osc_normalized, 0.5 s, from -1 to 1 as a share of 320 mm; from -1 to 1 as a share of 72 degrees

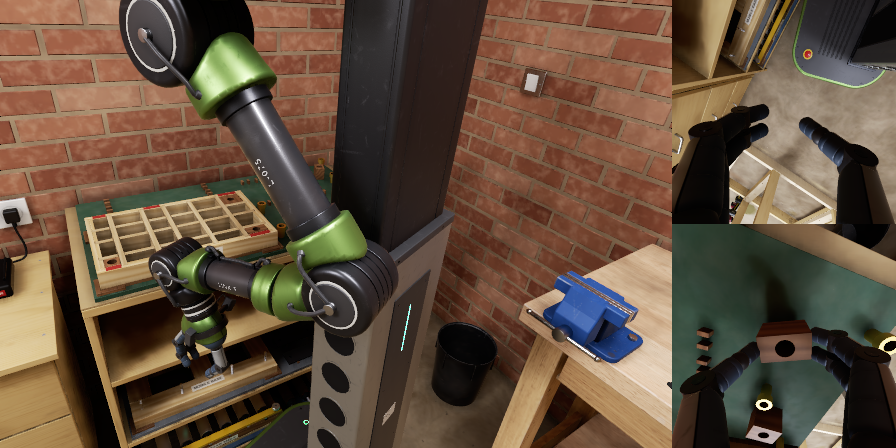R 313 -504 920, 0 0 -100, -100 -7 0, 51, tips 0 -33 145, 12 35 147, -12 35 147. L 133 228 835, 20 3 -98, -97 -15 -21, 32, tips 0 25 145, 12 -24 146, -12 -24 146. Base. Camera -417 563 1513, 51 -70 -49, -78 -62 7

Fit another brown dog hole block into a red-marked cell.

[0.092, 0.183, 0.172, -0.122, -0.058, 0.330, 0.42, 0.000, 0.000, 0.000, 0.000, 0.000, 0.000, 0.000, 0.000, 0.000, 0.000, 0.000, 0.000, 0.000, 0.000, 0.000, 0.49, 0.000, 0.000, 0.000, 0.000, 0.000, 0.000, 0.000, 0.000, 0.000, 0.000, 0.000, 0.000]
